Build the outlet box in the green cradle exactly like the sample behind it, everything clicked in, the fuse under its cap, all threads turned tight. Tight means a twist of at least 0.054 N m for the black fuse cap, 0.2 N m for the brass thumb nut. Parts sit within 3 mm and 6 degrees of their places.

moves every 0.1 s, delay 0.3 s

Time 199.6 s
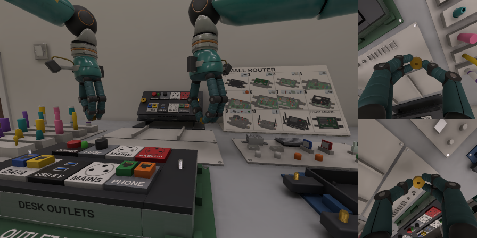C509 R516512335502600497557496418016t500484645i512517646m488516646e578462299 L440514347503600497420504559017t500517645i512483646m488484646e395438290

R483500454500482501500 L502501450499485500500e478508477
R483499455500482501500 L502500451499486500500
R485501457499483500500 L502501454499487500500
R489504468499487500500 L502503467499490500500
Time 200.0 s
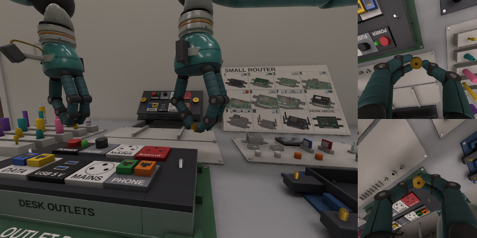C509 R509512315504600498577496436016t500484645i512517646m488516646e579460299 L441513325503600498408504540017t500517645i512483646m488484646e385437278

R493507481500492500500 L501506480499494500500
R497506492 L501506491
R499503498 L500504498
R500501500499500500500
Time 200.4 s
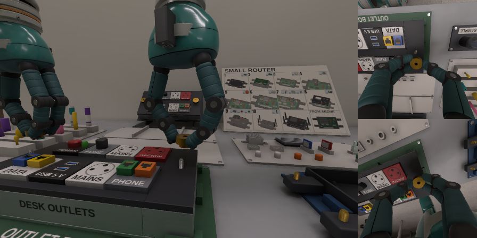C509 R502514296503600499591497459016t500484645i512517646m488516646e574461300 L442514305504600498402504521017t500517645i512483646m488484646e377441269

R500501500
hold
hold
hold
